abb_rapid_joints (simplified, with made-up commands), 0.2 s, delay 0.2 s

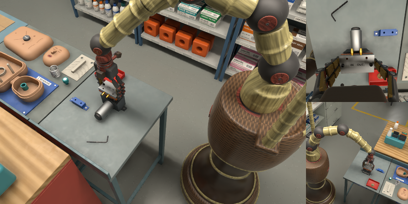R joints -11 29 34 74 0 43 -69, 667 129 110, 1 0 -100, 98 -18 1, 103. Torso joints 290. Base. Camera 198 716 1017, 23 -54 -81, -92 -39 -1
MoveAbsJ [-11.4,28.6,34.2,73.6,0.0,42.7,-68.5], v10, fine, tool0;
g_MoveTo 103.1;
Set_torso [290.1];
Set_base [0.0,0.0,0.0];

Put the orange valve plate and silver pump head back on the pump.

MoveAbsJ [-11.4,29.0,34.5,73.5,0.0,42.2,-68.9], v30, fine, tool0;
g_MoveTo 93.4;
Set_base [-0.1,0.0,0.0];
